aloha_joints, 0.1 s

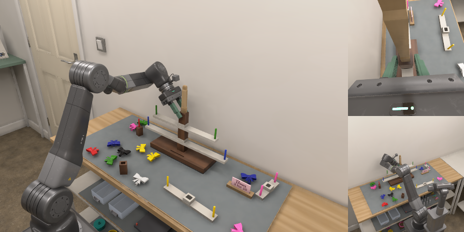R joints -10 42 59 -43 89 105, 664 -95 231, 0 -69 -72, -100 0 1, 37. Torso joints 336. Base. Camera -161 -703 773, 69 55 -48, 63 -78 2
[-0.177, 0.738, 1.029, -0.751, 1.552, 1.826, 0.34, 0.336, 0.000, 0.000, 0.000]

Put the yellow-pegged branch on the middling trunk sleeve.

[-0.207, 0.725, 0.998, -0.746, 1.603, 1.818, 0.42, 0.336, 0.000, 0.000, 0.000]
